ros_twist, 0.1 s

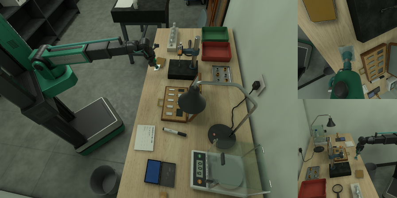R 629 -472 94, 26 -20 -95, 59 -74 32, 0. Camera 201 -1124 867, 25 51 -82, 81 -57 -10

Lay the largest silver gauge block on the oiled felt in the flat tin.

twist: {linear: {x: 0.132, y: 0.170, z: -0.016}, angular: {x: 0.40, y: 0.51, z: -0.07}}
gripper: {position: 0.000}
